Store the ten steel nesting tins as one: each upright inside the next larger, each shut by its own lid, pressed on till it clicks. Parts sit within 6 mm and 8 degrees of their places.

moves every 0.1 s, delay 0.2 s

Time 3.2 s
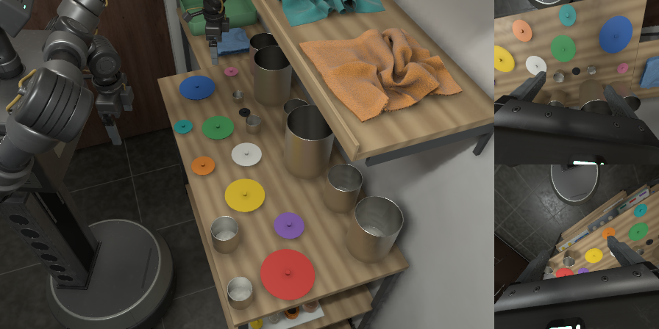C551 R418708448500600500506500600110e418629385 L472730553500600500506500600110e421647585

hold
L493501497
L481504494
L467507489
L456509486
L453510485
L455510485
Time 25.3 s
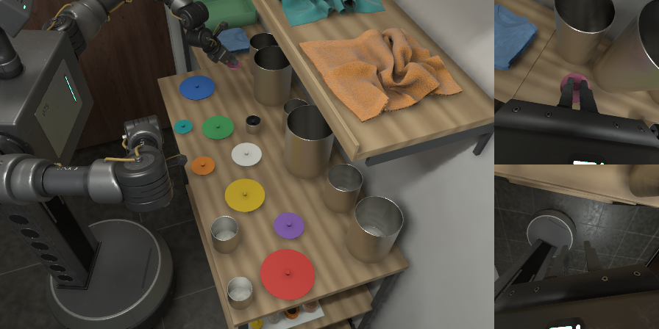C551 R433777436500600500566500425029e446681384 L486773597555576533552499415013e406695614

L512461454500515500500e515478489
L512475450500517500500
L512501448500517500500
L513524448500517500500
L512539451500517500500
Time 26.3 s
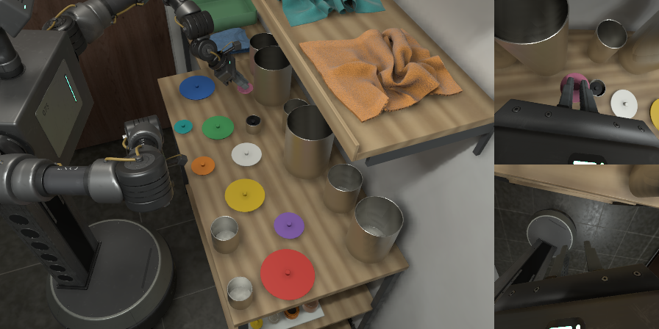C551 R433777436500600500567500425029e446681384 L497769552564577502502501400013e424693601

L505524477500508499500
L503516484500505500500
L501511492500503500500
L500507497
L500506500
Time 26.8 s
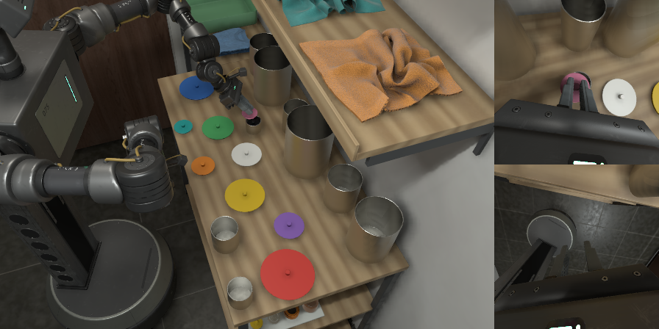C551 R433777436500600500567500425029e446681384 L501784537564576491485500401013e431701595

hold
L500502500
hold
hold
hold
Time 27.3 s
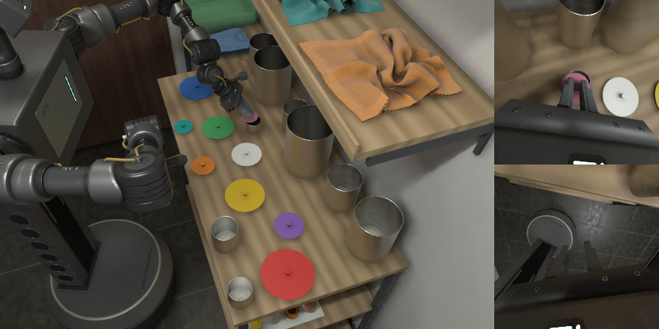C551 R433777436500600500566500425029e446681384 L501786536564576490484501401013e431703594

L505500497
L509500495499500500500
L510501494
L506503497
L502504499
L500506500
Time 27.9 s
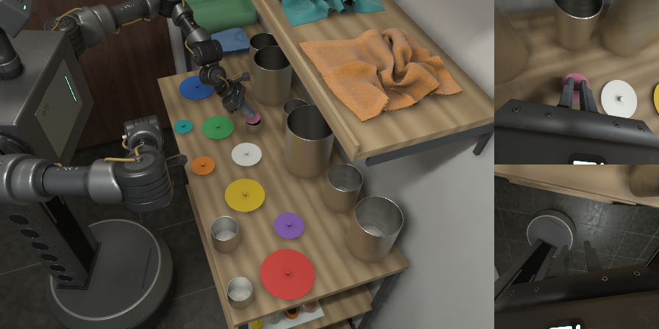C551 R433777436500600500566500425029e446681384 L504787535564576489484500401013e432704593

L499511500501500501500
L500515500501500502500
L500514500500500502500
L500515500500500503500
hold
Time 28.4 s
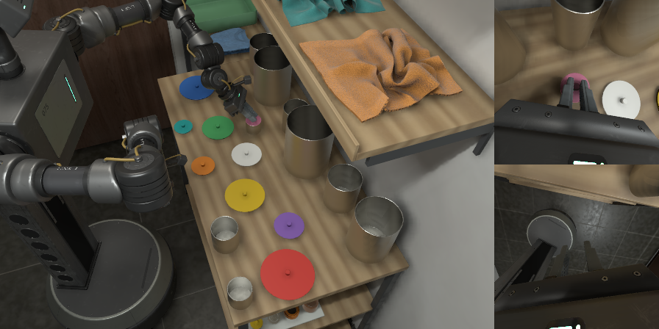C551 R433777436500600500567500425029e446681384 L504790534563577490484500401013e433705591

hold
hold
hold
L500497493500502501500
L502481483500503500500e507486493
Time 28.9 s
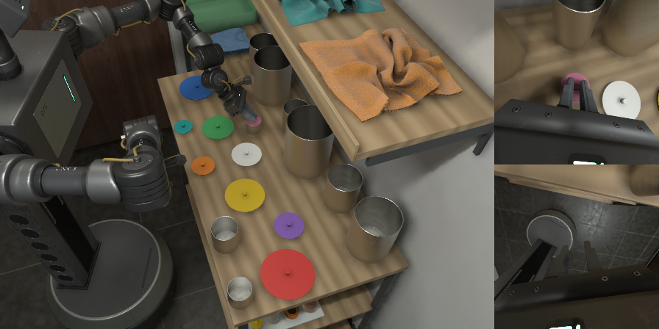C551 R432777436500600500567500425029e446681384 L504790534563577490484500401013e433706591

L506467468500505499500e514478485
L507461458500506499500
L504468455500507500500
L504477460500507500500
L504488472500505500500
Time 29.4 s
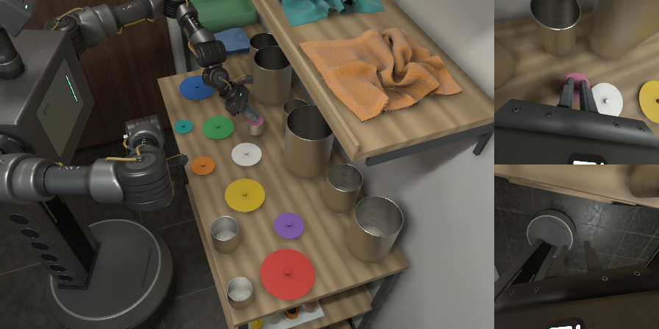C551 R433777437500600500566500425029e446681384 L506781524563576486479500402013e438700586

L504492480500504500500
L502496490500502500500
hold
hold
hold
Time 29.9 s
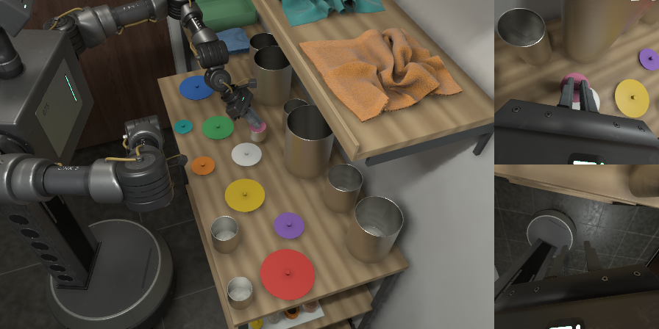C551 R433777437500600500567500425029e446681384 L508774511561577481471500404013e443696578

hold
B500500496
L499500500 B500500485
B500500468
R500500498 L500500497 B500500452
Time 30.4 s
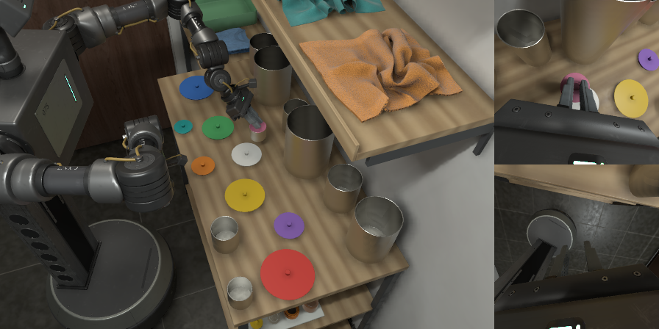C551 R433777436500600500566500425029e446681383 L508773511562576481470500404013e443696578

R500500497 B500500439
L500500496 B500500432
R499500498 B500500429
B500500429
B500500434
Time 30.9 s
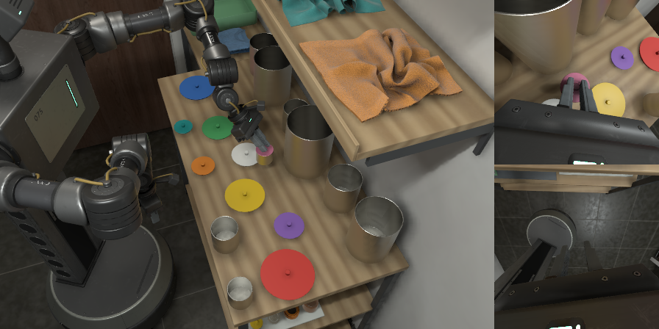C551 R427777420500600500552500415029e430681366 L513774480557577471454500411013e462696558

B500500443
R500500501 B500500458
L500499502 B500500474
hold
R501500503 L501500504
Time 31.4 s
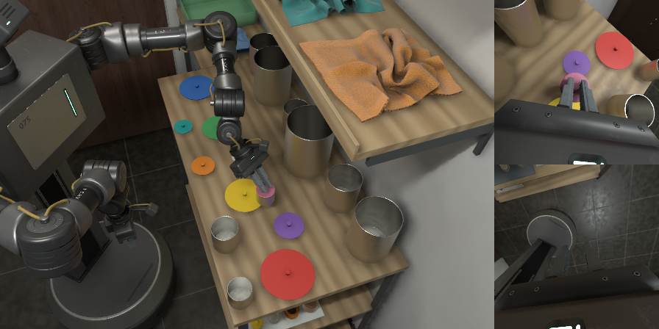C551 R414777402500600500533500405029e406681349 L512774442550577459436500423013e479696529

R501500502
hold
hold
L497491490500502500500
L494483480500503500500
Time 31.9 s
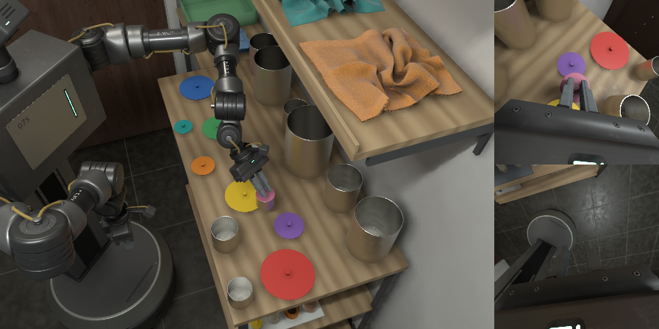C551 R414777402500600500531500405029e404681348 L512774440549576458435500424013e480696528

L491476465500506501500
L487476454500508501500
L485480446500509501500
L484486442500510500500e498490454
L484494442500510500500
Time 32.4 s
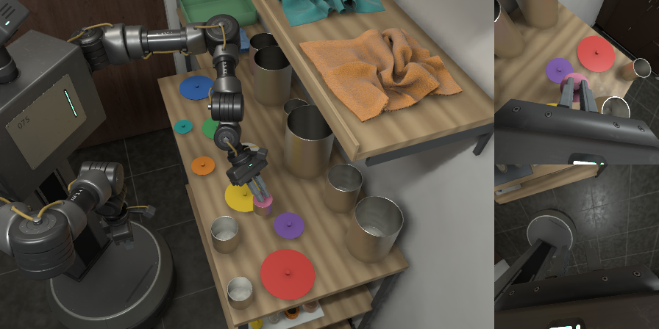C551 R414777402500600500531500405029e404681348 L509766428545577454429499429013e481692519

L483499442500510500500
L483503443500510500500
L483504442500511500500
L484506443500510500500
L484509444499510500500
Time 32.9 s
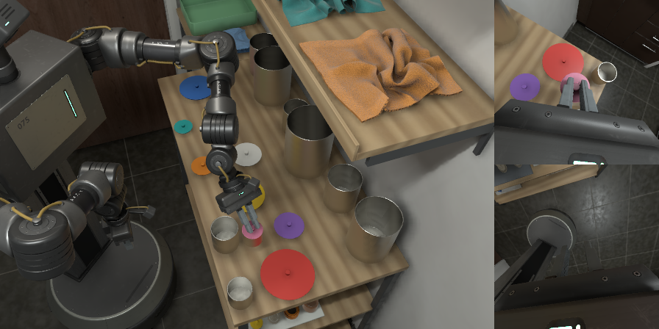C551 R414777402500600500531500405029e404681348 L501763400536577448419499442013e478691495

L486511451499508500500
L488511460499507499500
L492509472500505499500
L495507482500504500500
L498504491
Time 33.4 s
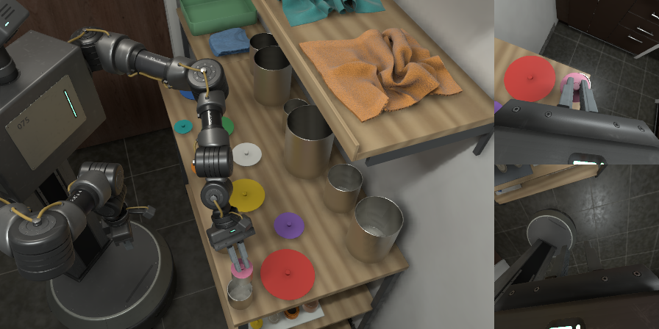C551 R414777401500600500531500405029e404681348 L494768375528577443411499455013e471696474

hold
hold
hold
R506501510501497497500 L500505501
R512503520503494493500 L499510501
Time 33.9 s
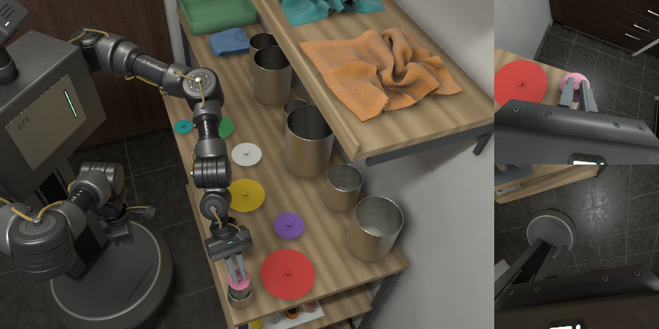C551 R414777402500600500531500405029e404681348 L492770370525577442409499458013e469698469

R520505533504491489500 L499515501
R526506541506489487500 L500518501
R529506546507487486500 L500527501
R529506547507487486500 L500534501
R528506547508487486500e510518517 L500532499499500499500
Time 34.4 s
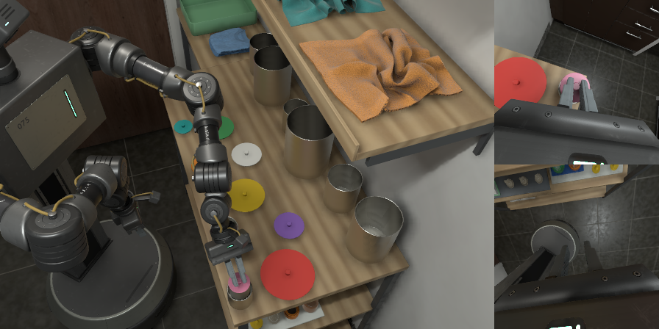C551 R422779415514599507543500410029e408685354 L492776370525577442409499458013e469702469

R529506547509487486500 L499525499e496514497
R529506546510487486500 L500515501e498507498
R528506546510487486500 L500507500500500500510
R528506545511487487500 L500503500500500500505
R529506546512487487500
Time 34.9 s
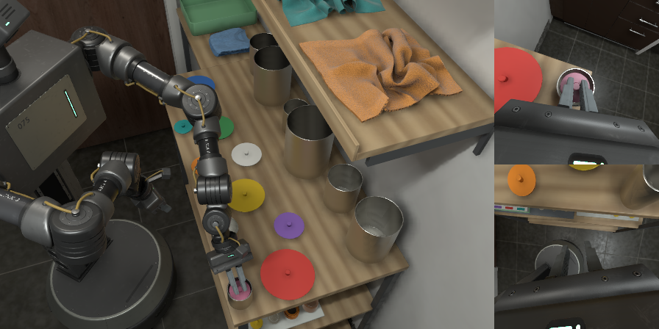C551 R436782438532591525562500421029e413695362 L492789370526577441409499458013e467710467

R529506545512487488500
R529506546513487488500
R528506545513486489500e497533509
R528506544513487490500 L500499501
R525505539512488491500 L500488501
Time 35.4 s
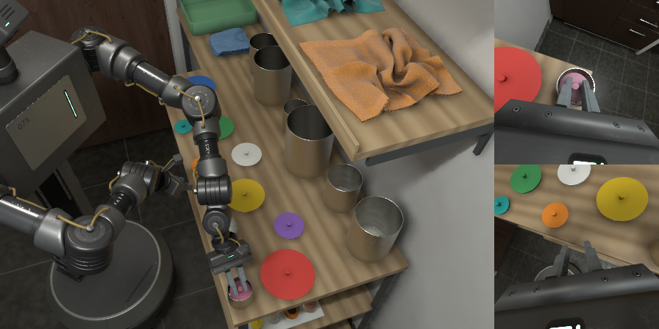C551 R450786460540577550578500437029e413712365 L492789370526577441409499458018e467711467

R521505533511490493500 L500476502500500500511
R515503523508493494500 L504472510500499500500
R510501516506496496500 L507480521500498500500
R505501508 L514488537500497500500
R503501503502499499500 L518494549500496499500
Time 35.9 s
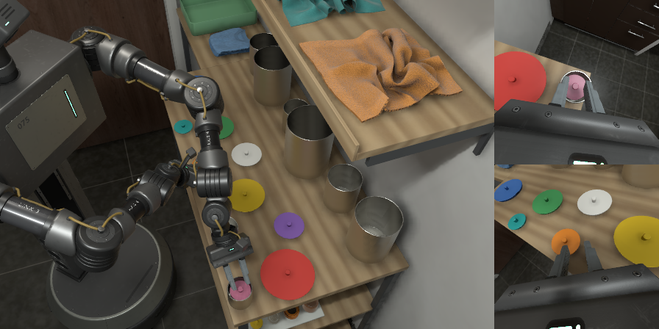C551 R460788476539562568587500451029e413724372 L493781372527577442409499458029e469706470

R501500501 L522499555500495499500
L521504555500495499500
L518507549500496500500
L514508540500497500500
L511506528500498500500
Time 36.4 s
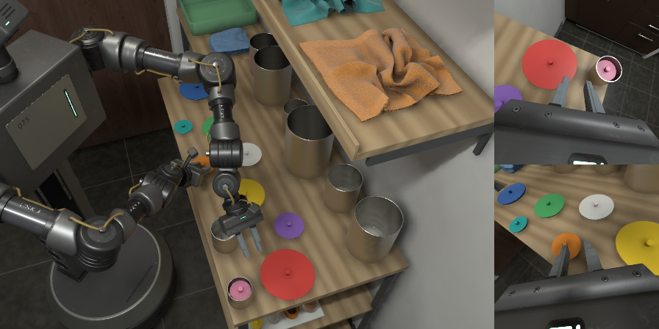C551 R461788478539560570588500452029e412726373 L502780396532576444413500451029e477702491

L508506519501498500500
L503504509
L501502503
hold
hold
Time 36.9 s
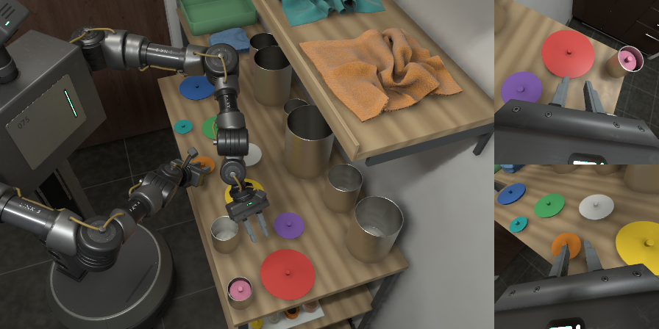C551 R461788478539560570588500452029e412726373 L506783407534577445414501448029e480704502

B500500503
B500500513
B500500528
L500499502 B500500543
B500500555
R500500503 L500500503 B500500565
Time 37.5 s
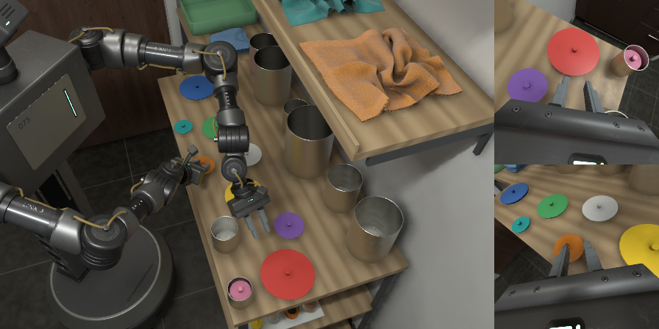C551 R460788481536560571589500455029e415726375 L508783413536577447416501445029e478704507

L500500502 B500500572
R499500501 B500500576
B500500577
B500500575
B500500569
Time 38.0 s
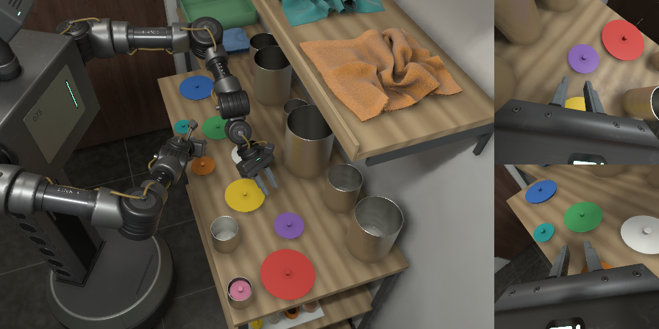C551 R453788510519560578597500477029e434726396 L516783454547577456431501427029e465704539

B500500562
B500500551
B500500538
R501499498 L500500498 B500500523
hold
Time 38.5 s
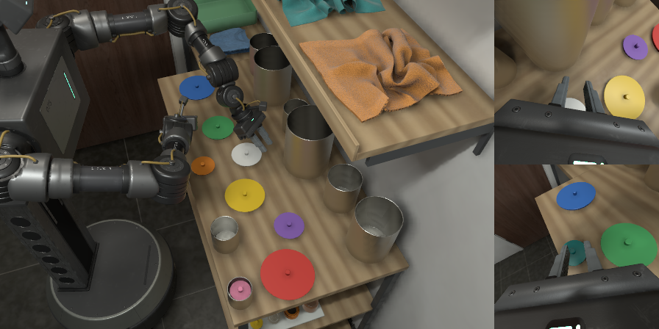C551 R439788535500560580600500501029e448726420 L514783496556577468451500413029e444704566

L501500497500500500500
hold
R500500499
hold
hold
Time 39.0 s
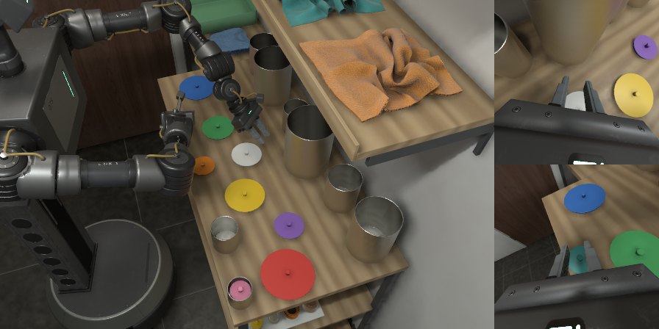C551 R437788539496560580600500505029e450726424 L512783502557577471454500411029e440704570

hold
R499507500
R499514500
R498518501
R498517501
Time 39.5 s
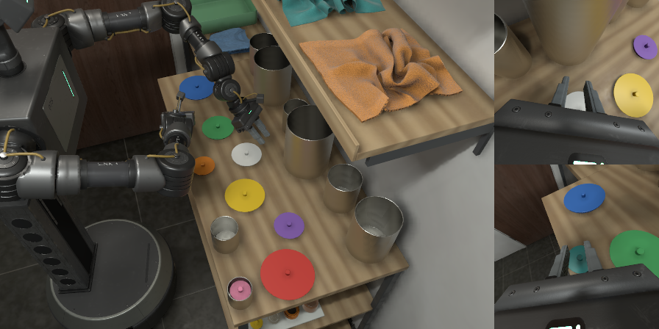C551 R437789539496560580600500505029e450727424 L512783502557576471454500411029e440704570

R499517501
R499516500
R500513500
R500509499
hold
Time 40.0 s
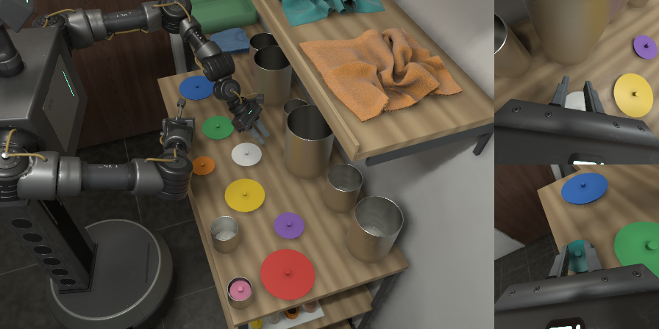C551 R436797539496560580600500505029e447733425 L512783502557576471454500411029e440704570

hold
R500500500
R500500500500500500471
hold
hold
hold
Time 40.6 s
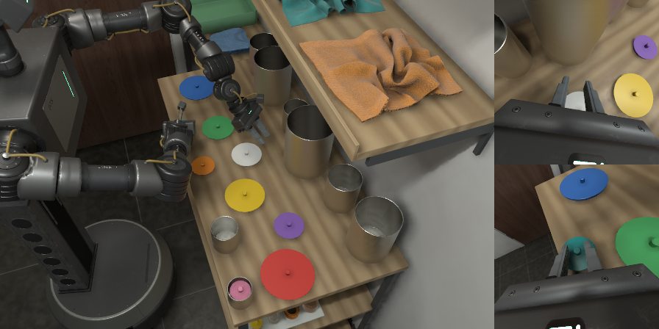C551 R436800539496560580600500505028e447734425 L512783502557576471454500411029e440704570

hold
hold
R501495496500501500500
R504486487500504500500
R509477475500508500500
R513471461500511500500
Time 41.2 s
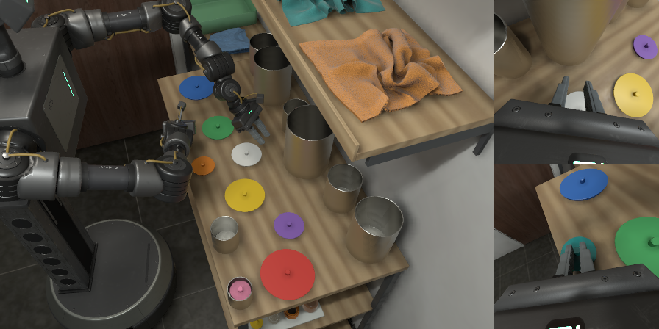C551 R436799538497560580600500504013e447734425 L512783503557576471454500411029e440704570

R517471452500513500500
R519474446500515500500
R519479445500516501500
R519483443500517501500e502488449
R520486442500517500500e499489449
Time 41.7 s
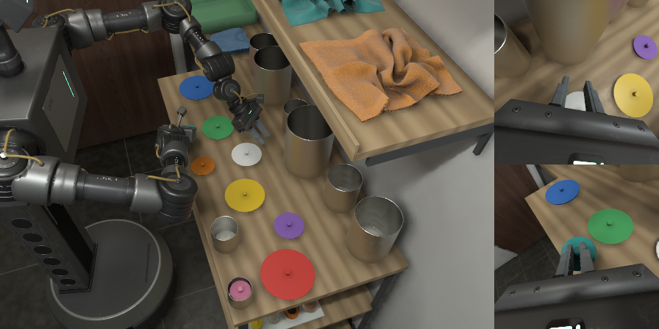C551 R444786517514560579599500483013e452728406 L512783502557576471454500411029e440704570

R521489441500517500500e495491449
R520491441500517500500e492493449
R521491439500518500500
R520491440500518500500
R521491440500518500500
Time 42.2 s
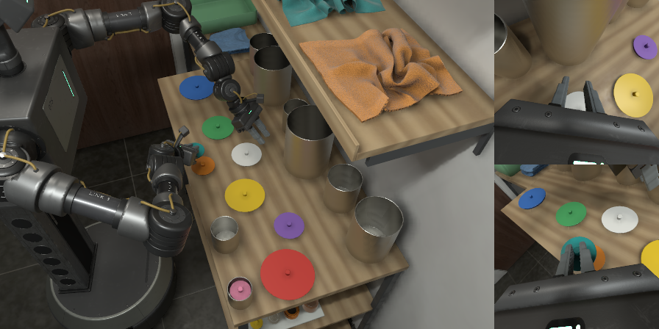C551 R453779489535560572590500456013e451723380 L512783502557576471454500411029e440704570

R521491440500518500500
R521491440499518500500e482487456
R521491440499518500500e481484458
R521491440500517500500e478482459
R520491439500517500500
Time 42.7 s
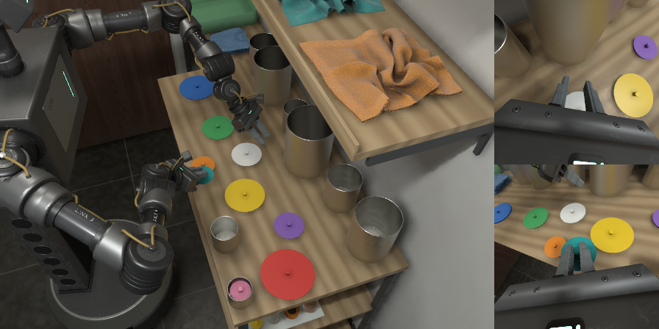C551 R464775459555560558573500431013e443719357 L512783502557576471454500411029e440704570

R520491439500518500500
R520491440500518500500
R521492440500518500500e475483470
R521494439499518500500e475484473
R521498438499518500500e474487475
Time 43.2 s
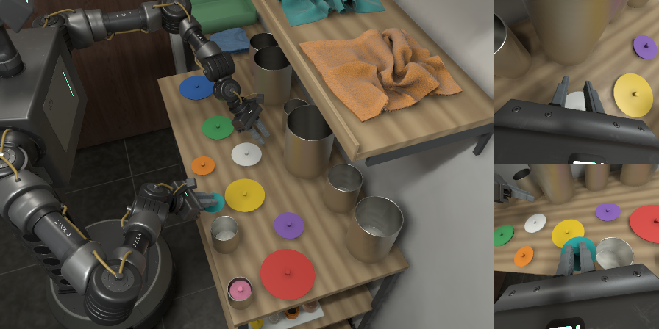C551 R473770430569560540549501413013e431711338 L512783502557576471454500411029e440704570

R520501438499518500500e474492476
R520506439500518500500e475497480
R520510440500518500500e477501483
R520515441500517500500e479503486
R517516446500516500500e483504489
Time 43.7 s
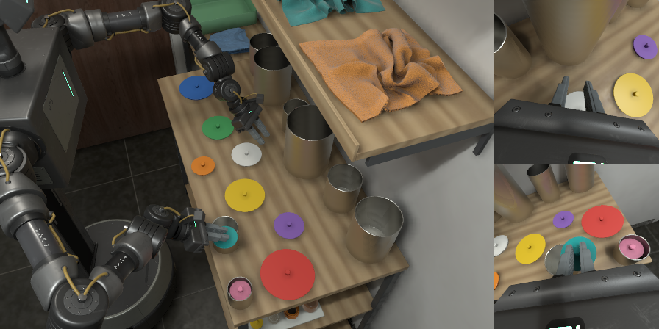C551 R484771400578561517521501402013e418706325 L512783502557576471454500411029e440704570

R514517454500513500500e489503495
R511515465499510500500e494504497
R508512475499507499500e496504498
R505508485500505499500
R501507493
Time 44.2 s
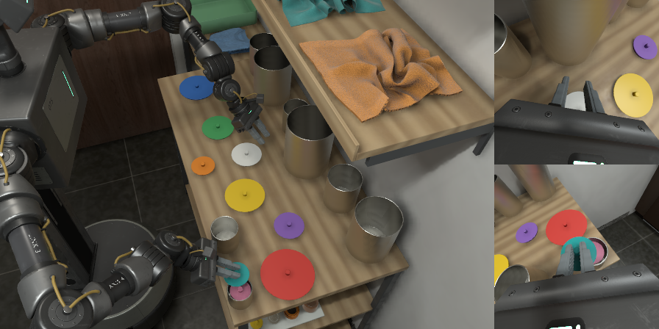C551 R491778377579561500499500400013e411707321 L512783502557576471454500411029e440704570

R500505499
R500504501
R500502501
hold
hold
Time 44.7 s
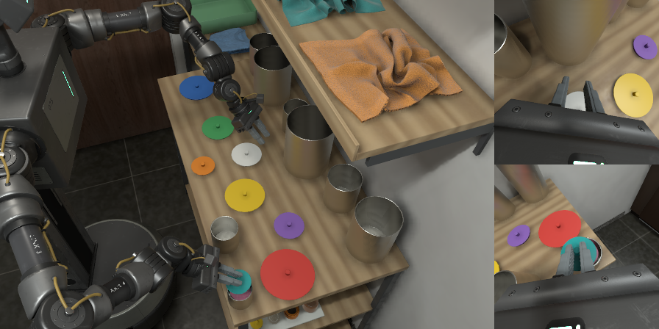C551 R492781375580560497496500400013e410709321 L512783502557576471454500411029e440704570

hold
R501501494
R503502489
R503503489
R501503494
R500504498
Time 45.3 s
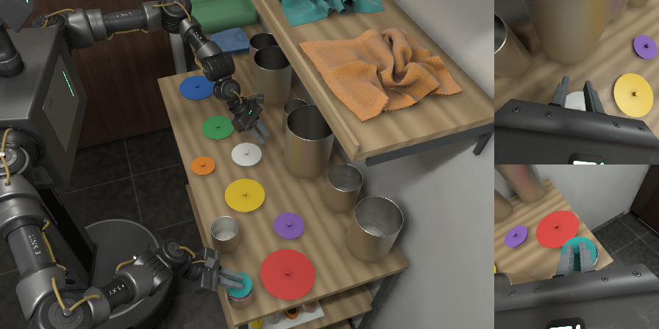C551 R493782372580560497496500400013e409709320 L512783502557576471454500411029e440704570

R500506500
R500512501499500502500
R500517501500500503500
R499518500500500504500
R500520500
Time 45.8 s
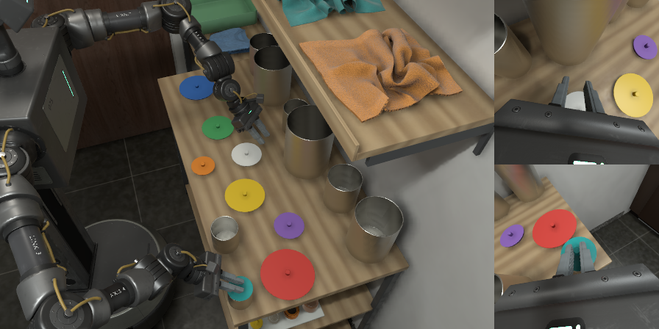C551 R493784371580561496496500400013e409710320 L512783502557576471454500411029e440704570

R500521499
hold
hold
R498500506500498503500 L491502496499501499500
R496482514500497501500 L479503493498501498500
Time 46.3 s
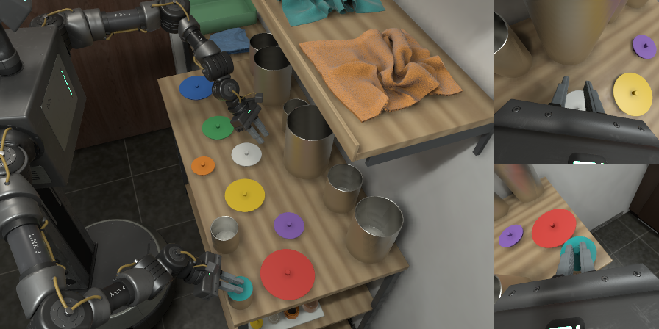C551 R493785371580560496495500400013e410711321 L512782503558576471454500411029e440704570

R494465524500495499500 L465506491498502496500
R492452530500494498500e505478500 L455505490498502495500
R490450534500492499500 L448506490497503495500
R491452534500492500500 L449507488497503495500
R491459536500492500500 L451510487497503495500e489518515
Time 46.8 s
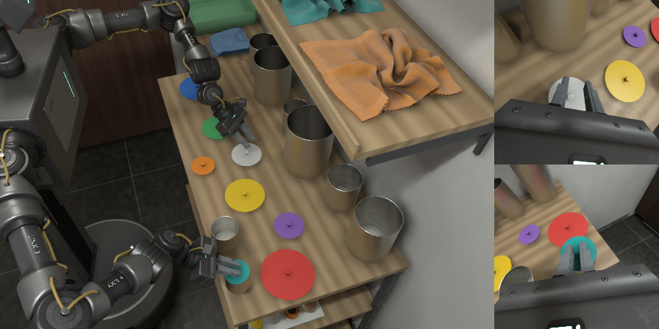C551 R490772381580560502502500400013e410706320 L498784499561572467452501412029e436707576

R491466541500491500500 L453510487497503495500
R488478548500489500500 L452509488497503495500
R486490553499488500500 L451509489497503495500
R487503548499489500500e529496525 L457508490497502496500
R490509539500491500500e521503520 L465508491497502497500
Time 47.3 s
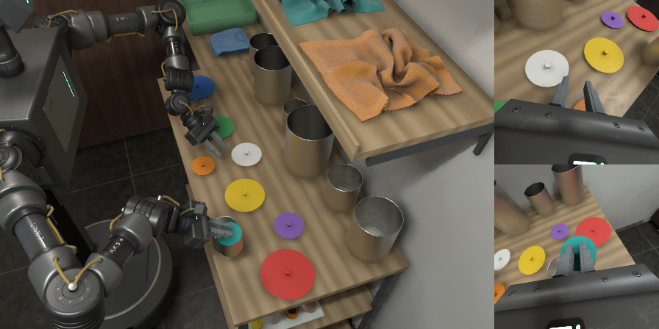C551 R485756400579560515518500402013e420695326 L473789493565565461448501415029e431716583

R493510527501493501500e512507511 L475508492498502497500
R494507518501495501500 L483507494
R497503510500497500500 L492507497
L497509499
L500509500499500500500
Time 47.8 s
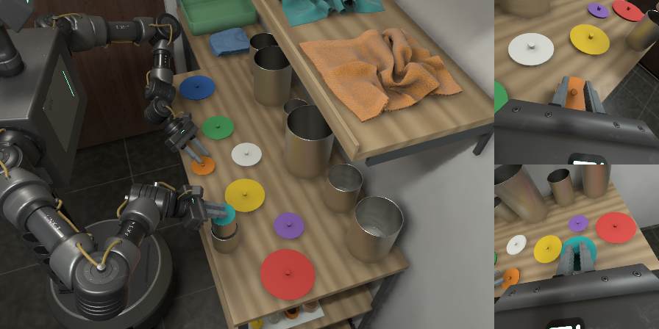C551 R481760416576561524531500405013e430696335 L460792489567561457445501416029e423731586

L501507500
L500503500
hold
R499500500
hold
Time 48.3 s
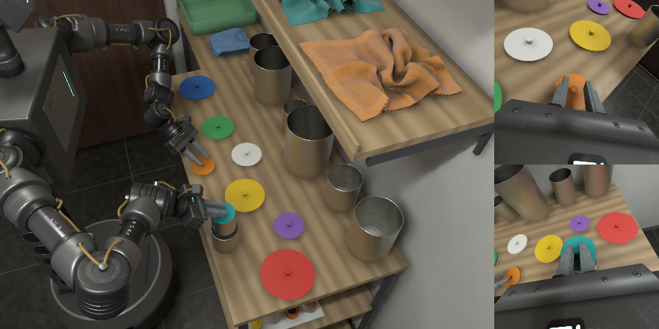C551 R481760416576560525531500405013e431697336 L459795489567561457445500416029e421735586

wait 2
R500505500
R501511500500500501500 L500501500
R501518499 L501506500
R500523500 L501511500
R499535500 L500511501
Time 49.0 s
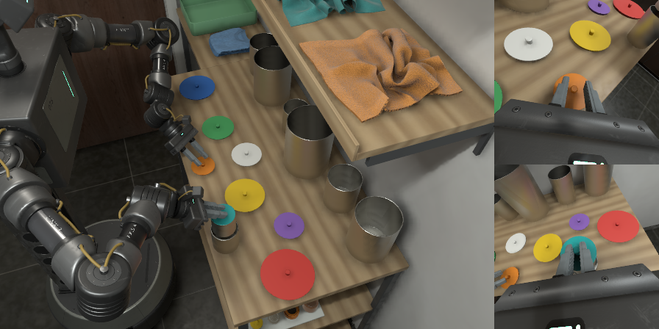C551 R481763416575561525531500405013e430699335 L459796489567561457445500416029e421735586

R499544500 L499508501500500500471e499504498
R499542499 L500504500
R500532498
R500518499
R500509500500500499510
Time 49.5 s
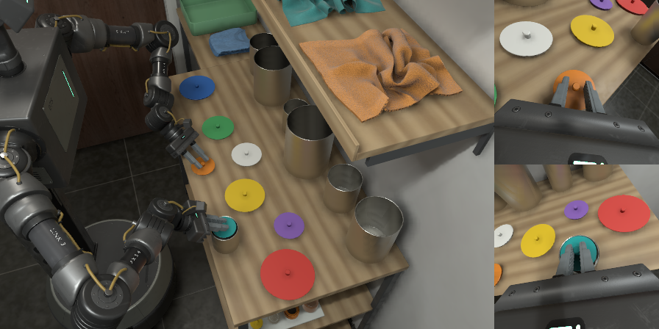C551 R481781416575562524531500405013e424717333 L460800489567561457445500416022e420737585

R499503501500500500505
hold
hold
hold
hold
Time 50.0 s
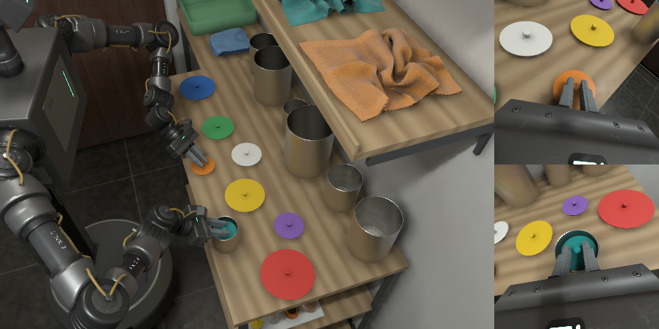C551 R481784416575561524531500405018e422722332 L459800489567561457445500416013e420737585

L500499499
L502492491500501500500
L504485481500503500500
L508477468500505500500
R501498499 L510473459500506500500
R500487500 L511472452500507500500e535472461
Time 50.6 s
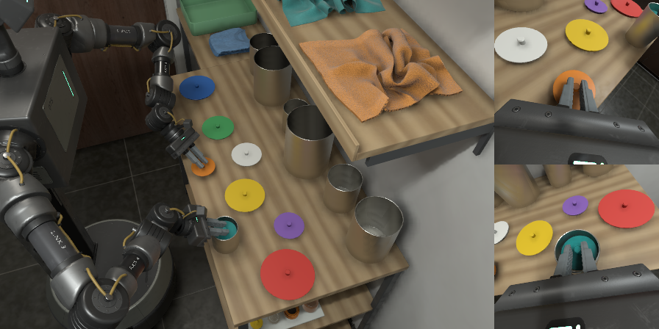C551 R481784416575561524531500405018e422722332 L460796485566561455443500418013e423736583

R502476500500500500511e509476500 L511473452500507500500e533471457
R508475497499500503500 L511474452500507500500
R516483492498500507500 L511474452500507500500
R526489486496501513500 L512475451501507500500
R533493481494502517500 L512476451501507501500
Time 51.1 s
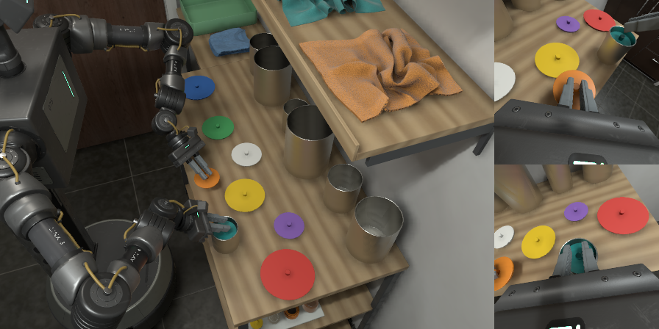C551 R483777415574563525531500405027e425714333 L466783462560560447434500425013e438724565

R538494478493503519500 L512478449500507501500
R538497478494503519500 L512482449500507500500
R537498479494503519500 L512486448500508500500e507488455
R537499479494502519500 L512492448500508500500e504492455
R537500479494502519500 L511500454500507500500e501499461
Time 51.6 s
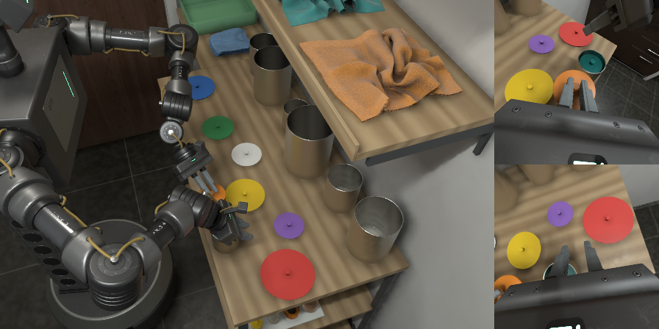C551 R500774406554583516528500404029e435699340 L472773437553561441426500433013e446715543

R536502480495502519500 L509507463500505499500e499504469
R532503483495502516500 L506509475499504499500
R526503486496502513500 L503509484
R519504490497501510500 L502507493499501500500
R513504493498501507500 L500506497
